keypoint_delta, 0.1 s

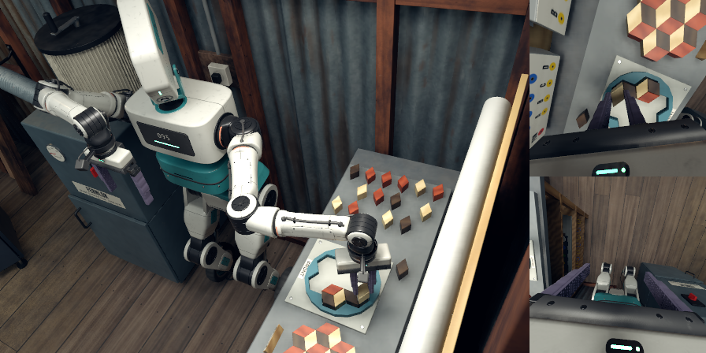R -535 898 864, 0 100 0, -88 0 47, 128. L 79 1120 630, 0 100 0, -100 0 -3, 30. Base. Camera 2073, -12 71 69, 99 16 0

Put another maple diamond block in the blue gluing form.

R500500500 L499513501510500499492500499
